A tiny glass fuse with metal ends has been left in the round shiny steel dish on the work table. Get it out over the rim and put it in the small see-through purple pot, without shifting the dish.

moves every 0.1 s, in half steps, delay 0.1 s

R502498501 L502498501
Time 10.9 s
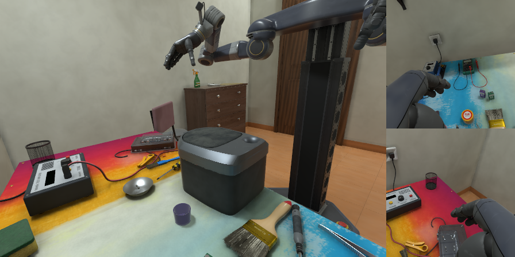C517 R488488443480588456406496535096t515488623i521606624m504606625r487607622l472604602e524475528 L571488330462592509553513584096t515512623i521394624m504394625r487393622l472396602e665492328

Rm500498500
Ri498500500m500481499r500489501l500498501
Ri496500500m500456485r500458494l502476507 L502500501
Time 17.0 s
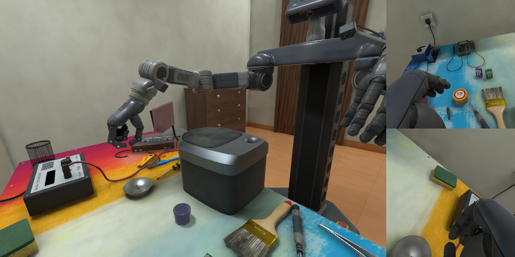C517 R451549373500600500418500443000t518537606i518557608m506544574r490540566l478539560e511511456 L571529330462592509553513584096t515512623i521394624m504394625r487393622l472396602e665533328

R502542501e502544494 L502542501e498544499
R502544501e501546496 L500542503e498544499
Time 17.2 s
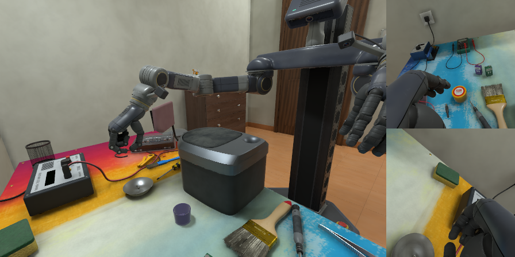C517 R450555373500600500418500443000t518537606i518557608m506544574r490540566l478539560e511516455 L571535330462592509553513584096t515512623i521394624m504394625r487393622l472396602e665538328

R502542501e501544496 L500542503e498542499
R502540504e501544496 L500540503e498544499
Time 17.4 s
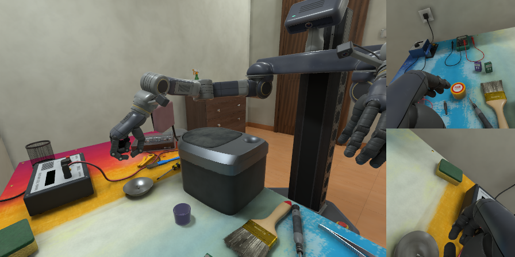C517 R450560373500600500418500443000t518537606i518557608m506544574r490540566l478539560e511521455 L571539330462592509553513584096t515512623i521394624m504394625r487393622l472396602e665543328

R502540504e501544496 L502542501e497544500
R502542501e501544496 L502540501e498544499
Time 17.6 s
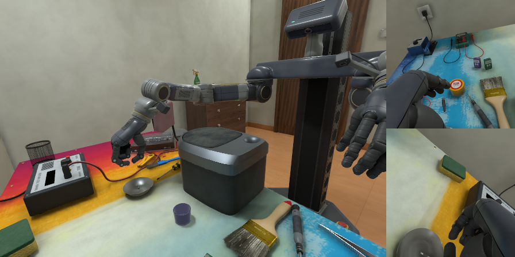C517 R450565373500600500418500443000t518537606i518557608m506544574r490540566l478539560e511525456 L571544330462592509553513584096t515512623i521394624m504394625r487393622l472396602e665548328

R502538501e502542494 L502536501e497538498
R502528501e503536492 L500528503e495532496
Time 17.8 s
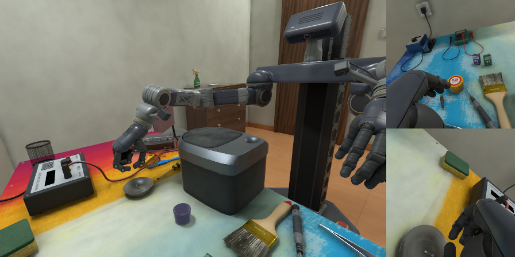C517 R450569373500600500418500443000t518537606i518557608m506544574r490540566l478539560e511530455 L571548330462592509553513584096t515512623i521394624m504394625r487393622l472396602e665552328

R500516503e502524494 L500518503e497522498
R502506501 L502508501
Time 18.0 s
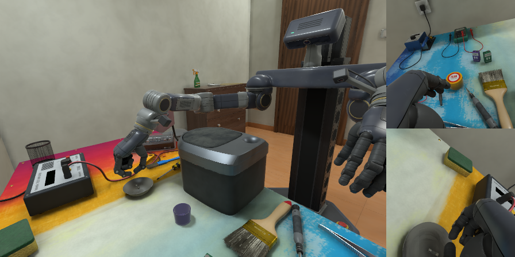C517 R450571373500600500418500443000t518537606i518557608m506544574r490540566l478539560e512533455 L571551330462592510553513584096t515512623i521394624m504394625r487393622l472396602e665555328

hold
hold
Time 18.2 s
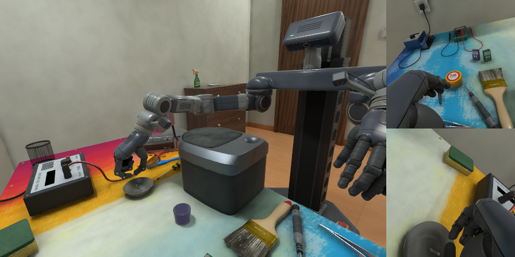C517 R450571373500600500418500443000t518537606i518557608m506544574r490540566l478539560e512533455 L571551330462592509553513584096t515512623i521394624m504394625r487393622l472396602e665555328

hold
R505516506500492500500
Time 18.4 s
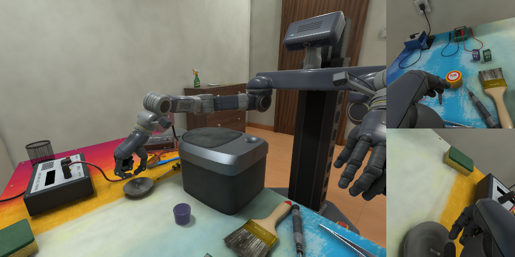C517 R450571373500600500418500443000t518537606i518557608m506544574r490540566l478539560e512533455 L572551330462592509553513584096t515512623i521394624m504394625r487393622l472396602e665555328

R507530508500488500500
R505534506500490500500
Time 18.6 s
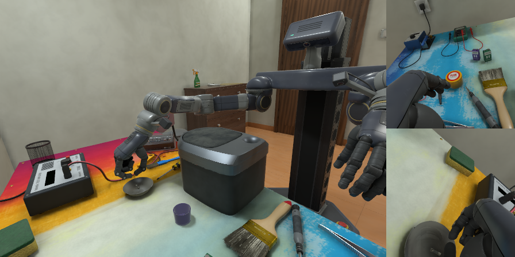C517 R451574373500600500420500440000t518537606i518557608m506544574r490540566l478539560e511535457 L572551330462592509553513584096t515512623i521394624m504394625r487393622l472396602e665555328

R506528502500494500500
R503526502
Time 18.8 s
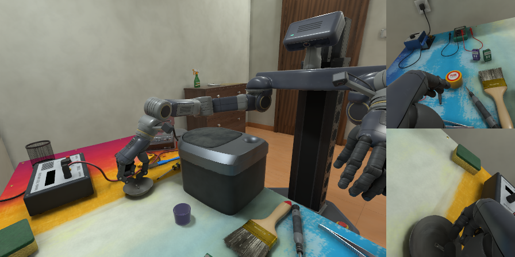C517 R451577373500600500422500438000t518537606i518557608m506544574r490540566l478539560e510537458 L571551330462592509553513584096t515512623i521394624m504394625r487393622l472396602e665555328

R500524503
R500520503
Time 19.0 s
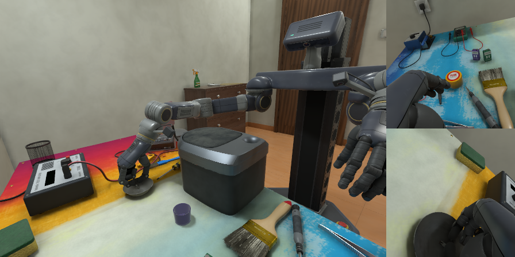C517 R452581374500600500422500437000t518537606i518557608m506544574r490540566l478539560e510539458 L571551330462592509553513584096t515512623i521394624m504394625r487393622l472396602e665555328

R502514501
R502508501
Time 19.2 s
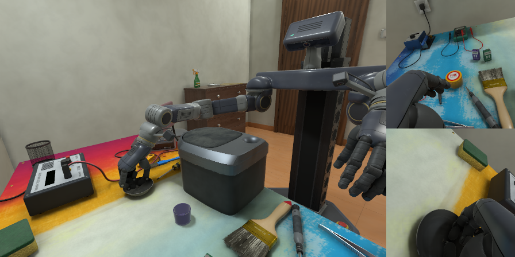C517 R452582374500600500422500437000t518537606i519557608m506544574r490540566l478539560e510540458 L571551330462592509553513584096t515512623i521394624m504394625r487393622l472396602e665555328

R500508503
R500508503 L499500502
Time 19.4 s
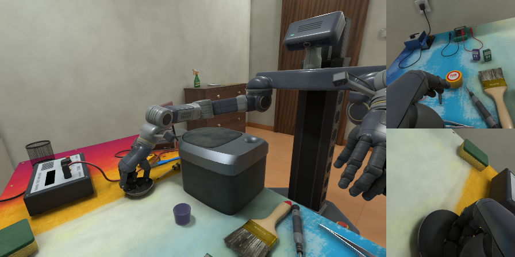C517 R452582373500600500422500437000t518538606i519556607m506544574r490540566l478539560e510540458 L572551330462592509553513584096t515512623i521394624m504394625r487393622l472396602e665555328

Rt499503501i500497501
Rt499504501i500496501
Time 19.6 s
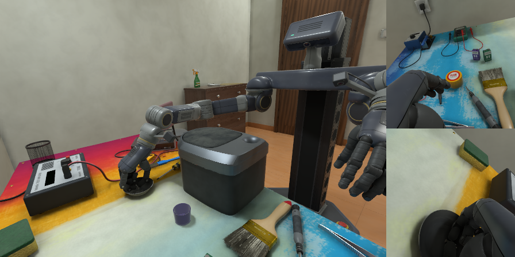C517 R452583373500600500422500437000t518538606i519556607m506543574r490540566l478539560e510540458 L572551330462592509553513584096t515512623i521394624m504394625r487393622l472396602e665555328

Ri501496500
Rt500501499i500499499l501500499
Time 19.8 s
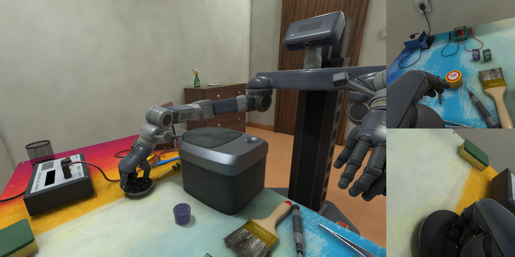C517 R452582373500600500422500437000t517539607i519555609m506543574r490540566l478539560e510540458 L571551330462592509553513584096t515512623i521394624m504394625r487393622l472396602e665555328

Rt501503497i501497497m500500497r500500497l501500497
hold
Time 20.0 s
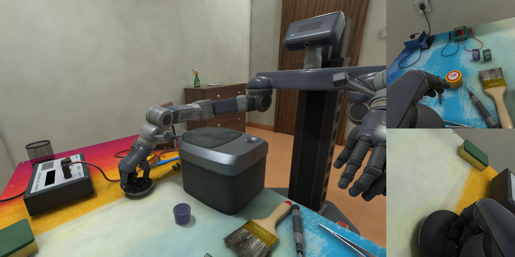C517 R452583373500600500422500437000t518539606i519555607m506544572r490540564l479539558e510540458 L571551330462592509553513584096t515512623i521394624m504394625r487393622l472396602e665555328

Rm500500497r500500497l501500497
R502500504m500500497r500500497l500500498
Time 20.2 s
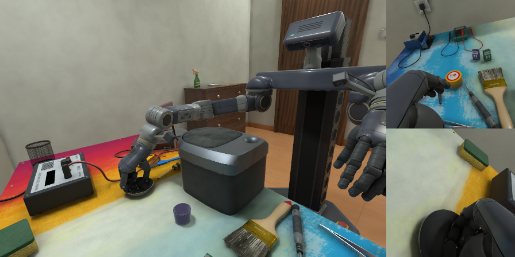C517 R452583373500600500422500437000t518539606i519555607m506543571r490540563l479539557e510540458 L571551330462592509553513584096t515512623i521394624m504394625r487393622l472396602e665555328

R502494504
R500486503m500500497r500500497l500500498
